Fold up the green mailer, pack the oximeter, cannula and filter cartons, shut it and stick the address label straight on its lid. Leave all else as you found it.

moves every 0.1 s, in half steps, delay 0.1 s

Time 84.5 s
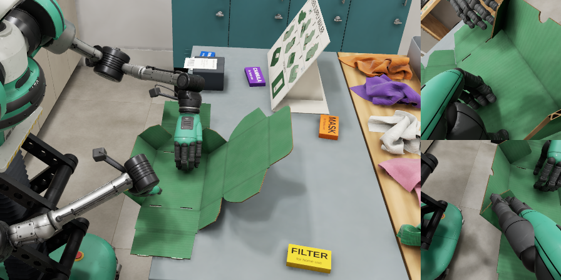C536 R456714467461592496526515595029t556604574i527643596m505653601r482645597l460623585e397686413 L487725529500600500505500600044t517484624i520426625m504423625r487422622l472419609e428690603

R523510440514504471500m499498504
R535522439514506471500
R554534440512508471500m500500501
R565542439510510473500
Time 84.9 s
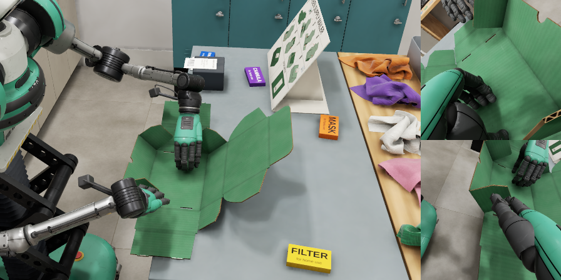C536 R462716454482598507532499595029t556604574i527643596m504652603r482645597l460623585e388683408 L487725529500600500505500600044t517484624i520426625m504423625r487422622l472419609e428690603

R576544440508510475500
R582542442506510477500
R588540449505510484500
R593536457503510490500
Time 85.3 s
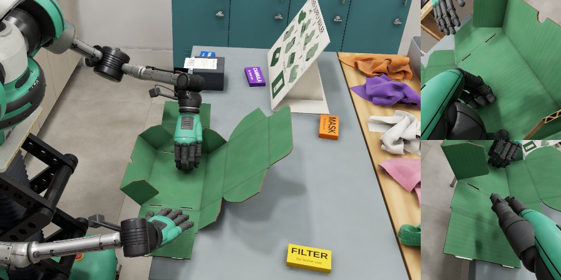C536 R479725442500599514538487592029t556604574i527643597m504653602r482645597l460623585e389686410 L487725529500600500505500600044t517484624i520426625m504423625r487422622l472419609e428690603

R597534462501508492500
R598532466499508492500
R579526490500508494500
R553518516
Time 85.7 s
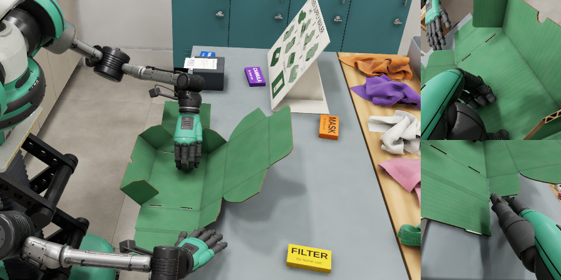C536 R498732435506599516543483589029t556604574i527643597m504653602r482645597l460623585e405686418 L487725529500600500505500600044t517484624i520426625m504423625r487422622l472419609e428690603

R527512544498502498500
R510506557
R492494553
R475482538496500502500
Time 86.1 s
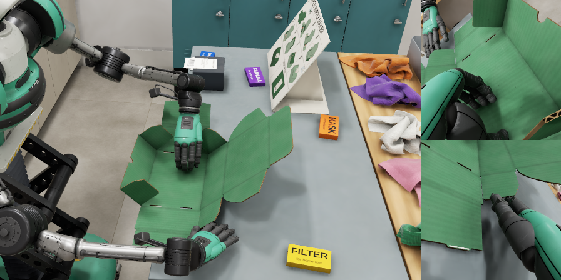C536 R503734444507599515544483588029t556604574i527643597m504653602r482645597l460623585e410687423 L487725529500600500505500600044t517484624i520426625m504423625r487422622l472419609e428690603

R464472527494500504500
R460466523494500506500
R464462521493500513500
R472462524490498521500i500501500
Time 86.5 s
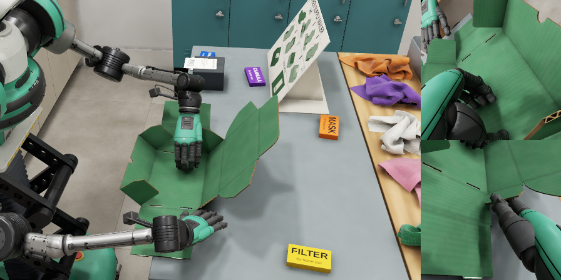C536 R495728449504599511545489589029t556604574i526643597m504653602r482645597l460623585e403689419 L487725529500600500505500600044t517484624i520426625m504423625r487422622l472419609e428690603

R478462530488498527500
R483462533488502531500i501500500
R481462538486506531500i502501499
R479464540486510529500i502500500
